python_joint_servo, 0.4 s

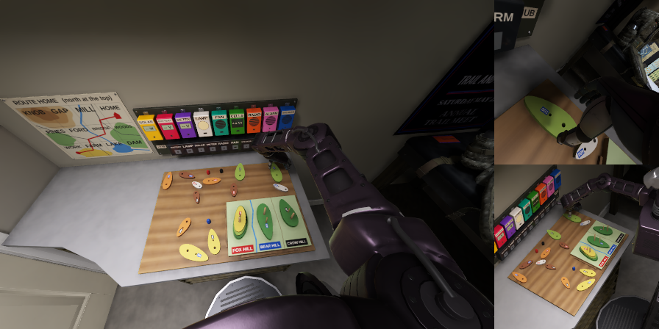R joints 80 24 -128 51 79 -74 134, 562 -311 75, 0 0 -100, -9 -100 0, 62, tips 13 2 105, 18 76 105, 4 77 105, -11 77 102, -24 78 91. Torso joints 785. Base. Head -17 50. Camera 125 -25 682, 61 -19 -77, -29 -96 0
arm.servo_j([1.395, 0.424, -2.242, 0.898, 1.371, -1.292, 2.336])
arm.gripper.move(0.062)
arm.move_thumb(0.013, 0.002, 0.105)
arm.move_index(0.018, 0.076, 0.105)
arm.move_middle(0.004, 0.077, 0.105)
arm.move_ring(-0.011, 0.077, 0.102)
arm.move_little(-0.024, 0.078, 0.091)
torso.move(0.785)
base.move(0.000, 0.000, 0.000)
head.move(-0.297, 0.871)

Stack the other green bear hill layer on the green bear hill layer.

arm.servo_j([1.261, 0.346, -2.211, 0.681, 1.369, -1.226, 2.266])
arm.move_thumb(0.013, 0.001, 0.105)
arm.move_index(0.018, 0.077, 0.105)
arm.move_ring(-0.011, 0.078, 0.102)
arm.move_little(-0.023, 0.078, 0.091)
